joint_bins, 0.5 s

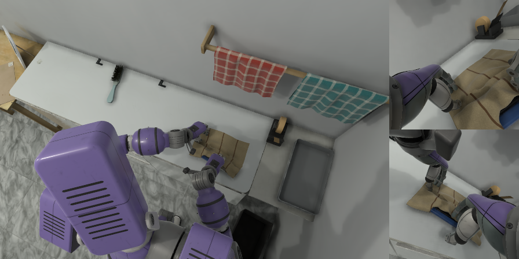R joints 17 17 -35 122 -13 -84 48, 378 -80 829, 0 4 -100, 99 -16 -1, 45, tips 15 17 125, 21 77 126, 4 77 125, -12 78 121. L joints 59 30 -72 96 17 -53 59, 498 18 814, 5 -13 -99, -96 27 -8, 25, tips 15 -27 124, 21 -67 125, 4 -67 125, -12 -68 121. Torso joints 484. Base. Camera 144 -190 1965, 30 21 -93, 39 -92 -8

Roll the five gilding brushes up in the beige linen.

122 130 125 131 122 132 130 120 128 128 128 128 128 128 128 128 128 128 128 128 128 128 128 129 128 128 128 72 128 128 128 128 128 128 128 128 128 128 128 128 128 128 128 128
